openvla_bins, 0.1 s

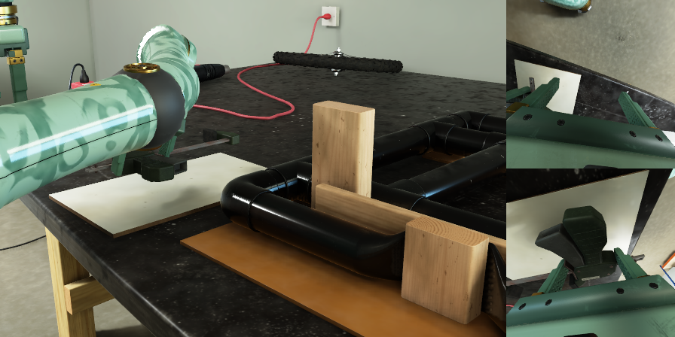R -194 -11 1051, -29 79 55, -72 19 -67, 83. L -427 -126 1053, 1 95 31, -67 -22 71, 110. Camera 1141, -1 -95 -31

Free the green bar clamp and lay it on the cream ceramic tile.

125 134 132 127 128 129 170 128 128 128 128 128 128 255
